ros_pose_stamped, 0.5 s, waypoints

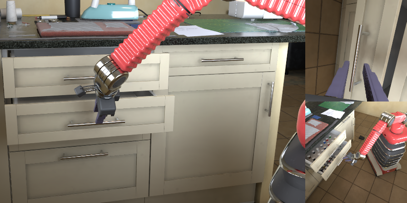R 177 -752 699, -50 -50 -71, -50 -50 71, 32. Camera 1361 53 1196, -85 -43 -30, -46 89 3
pose: {position: {x: 0.1767, y: -0.7521, z: 0.6985}, orientation: {x: 0.853, y: -0.353, z: -0.148, w: 0.354}}
gripper: {position: 0.0318}

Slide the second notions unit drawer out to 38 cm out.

pose: {position: {x: 0.1479, y: -0.7790, z: 0.6598}, orientation: {x: 0.853, y: -0.353, z: -0.147, w: 0.354}}
